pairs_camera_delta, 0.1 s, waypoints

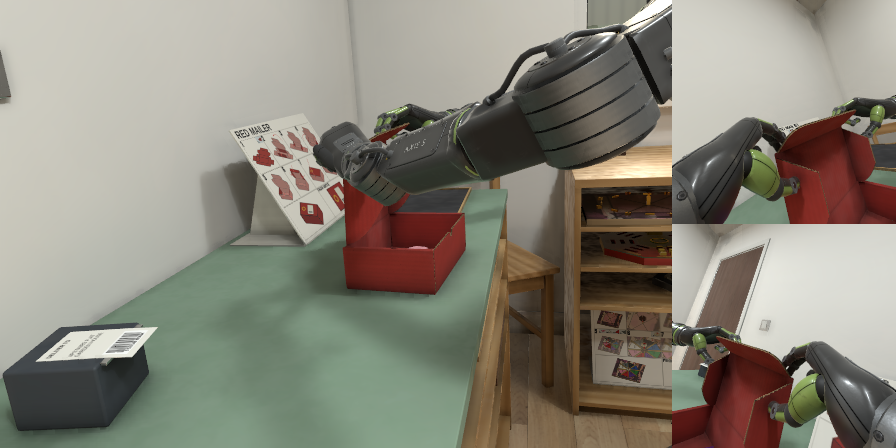R 115 -151 1099, -57 72 -40, -71 -68 -20, 47, tips 15 16 124, 24 78 125, 6 77 125, -10 40 66, -21 39 60. L 27 -96 929, 4 31 95, 49 82 -29, 45, tips 15 -17 125, 24 -77 126, 6 -77 125, -10 -40 66, -21 -39 60. Base. Camera 1132, -10 -96 -25

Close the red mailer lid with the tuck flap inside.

R: position x=+21 y=+8 z=-7 rotation rx=+0.5 ry=-6.5 rz=+7.0 grip=-2 thumb thumb_x=+0 thumb_y=+1 thumb_z=+0 index index_x=+0 index_y=-3 index_z=+0 middle middle_x=+0 middle_y=-1 middle_z=+0 ring ring_x=+0 ring_y=+0 ring_z=+0 little little_x=+0 little_y=+0 little_z=+0 | L: position x=+21 y=+8 z=-7 rotation rx=+5.8 ry=+1.8 rz=+6.8 grip=+1 thumb thumb_x=+0 thumb_y=+1 thumb_z=-1 index index_x=+0 index_y=+0 index_z=-1 middle middle_x=+0 middle_y=+0 middle_z=+0 ring ring_x=+0 ring_y=+0 ring_z=+0 little little_x=+0 little_y=+0 little_z=+0 | base forward=+0 left=-1 turn_left=+0.0
